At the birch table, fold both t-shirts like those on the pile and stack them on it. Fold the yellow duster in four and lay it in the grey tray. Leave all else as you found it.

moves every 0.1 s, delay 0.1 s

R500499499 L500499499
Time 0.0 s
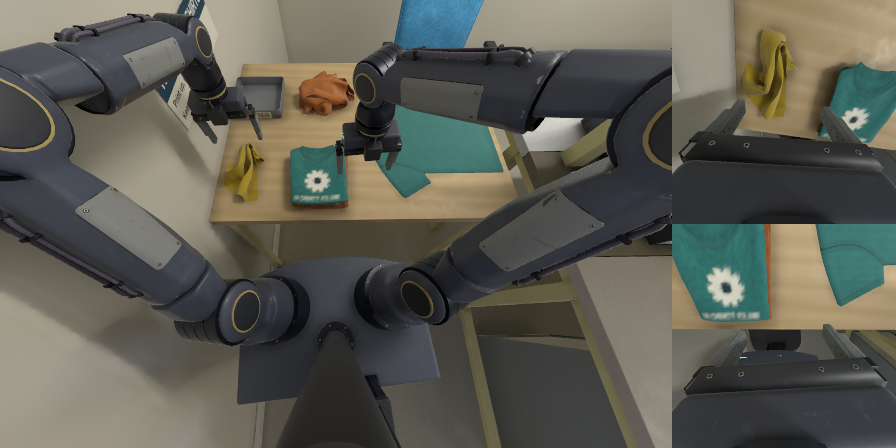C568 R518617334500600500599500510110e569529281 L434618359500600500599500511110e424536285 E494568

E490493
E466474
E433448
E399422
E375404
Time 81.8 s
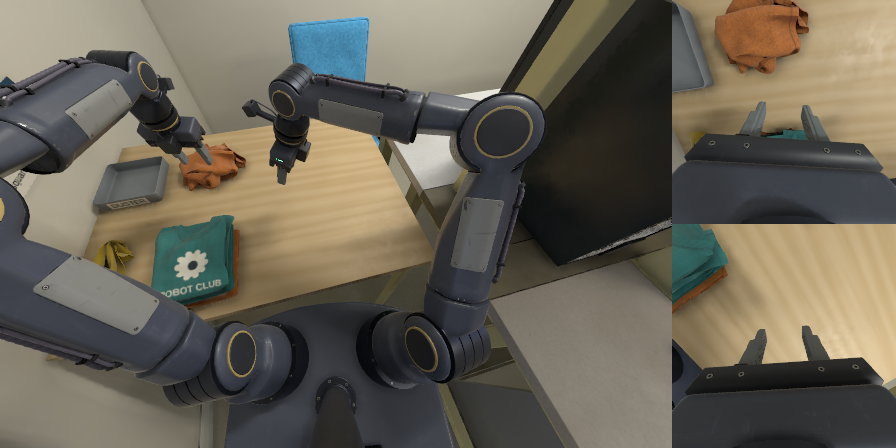C558 R467609357473595513527494596051e554550316 L410605364495598520600504505051e417538274 E495558

R492510534501505503500 L509510537502487498500
R494508527501504503500 L507508529502490498500
R497504516501503502500 L504505518501493499500
R499501508 L503502508
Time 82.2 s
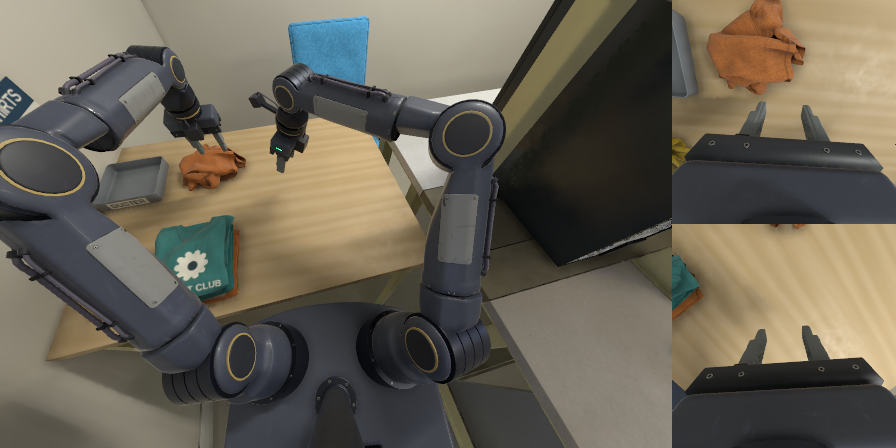C558 R464613371471594516534495594051e549556321 L413609379495598520597501523051e419544289 E495558

hold
hold
hold
hold
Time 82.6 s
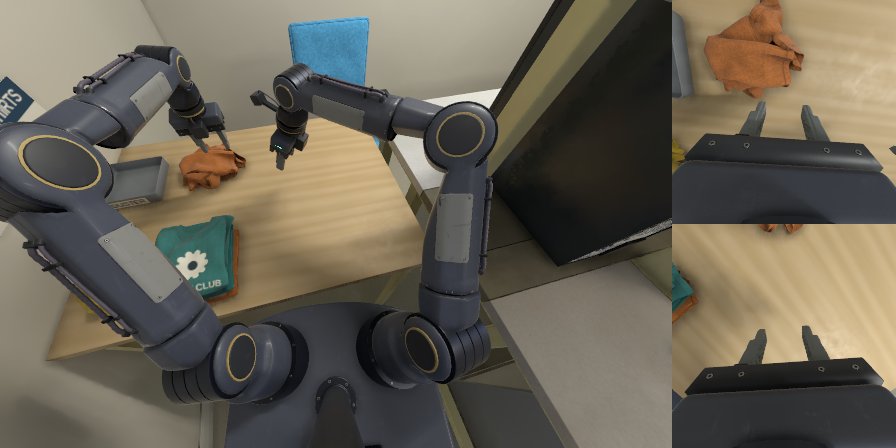C558 R464614373470594517535494593051e548557322 L414610381494598520596500526051e419546291 E495558

R502499499501500501500 L502500502500496499500
R504499498e507501502 L503502505500492498496
R506498498501500502500 L505504508500487498500
R507498498501500503500 L506505510500484497494
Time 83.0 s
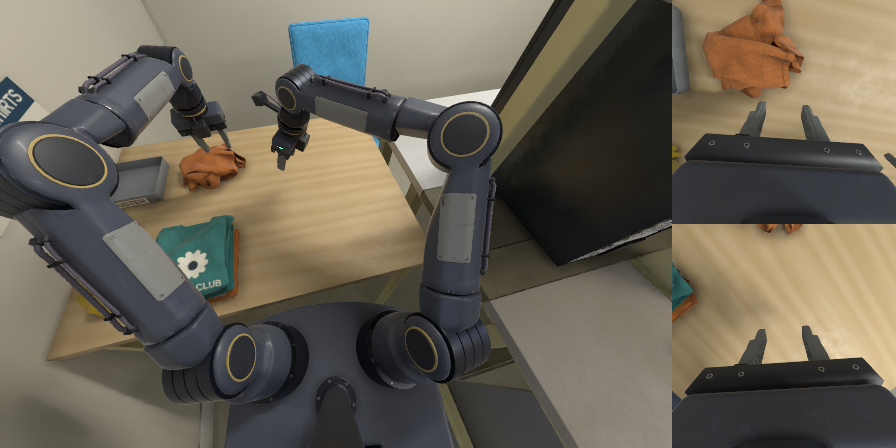C558 R465614373470594518535494593051e549557322 L414611383495598519594499533051e420547293 E495558

R507498497502500503500 L507506510500482497500
R507498497502500503500 L506506510500482497500
R507498497 L506506510500482497500
R507498498501500502500 L504506509500483497496
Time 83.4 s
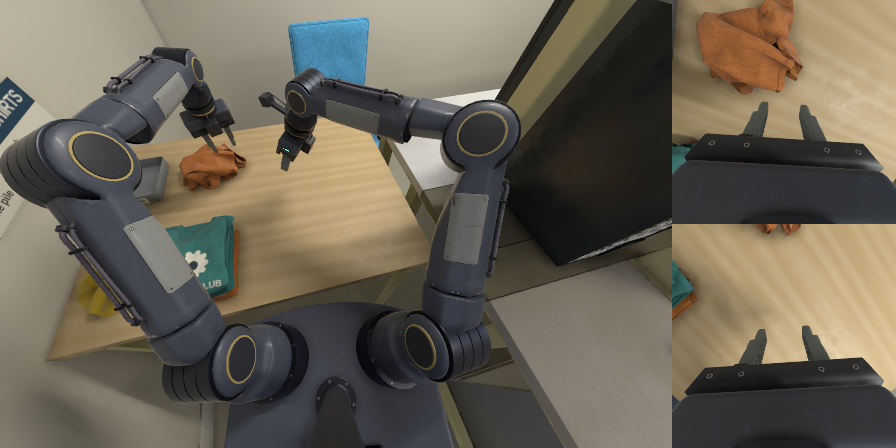C558 R467613372466592520536493593051e554556321 L417614388494598517583495556045e422549298 E495558

R507498498502500503500 L505507509500483497500
R508499498502500503500 L504506509500482497500
R508498497502500503500 L504507508500482497500
R507499497501500503500 L502507508500482497496
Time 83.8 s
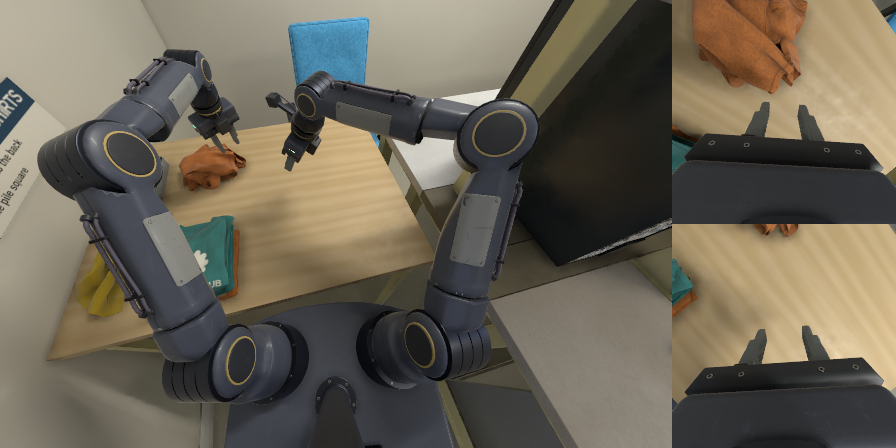C558 R470613372463590522536492593051e559555319 L418616392494599516566492575041e425553304 E495558

R507498498501500503500 L502508507500482497500
R507499498501500502500 L502507507500482497500
R507499498502499502500 L501507506501482497500
R507499498502500503500 L500508506501482496497
